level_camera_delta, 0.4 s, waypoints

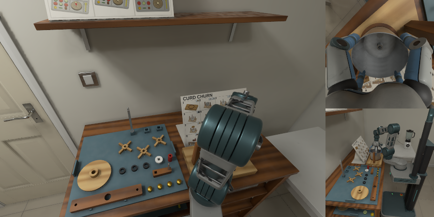R 286 570 436, 3 100 7, -38 -5 92, 140, tips 0 -79 157, 80 0 158, 0 80 158, -79 0 158. Base. Head -13 38. Camera 709, 0 62 79, 100 0 0

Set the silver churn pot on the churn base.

R500501499500500500521t500489500i511500500m500512500r489500500 B500500500 E501500
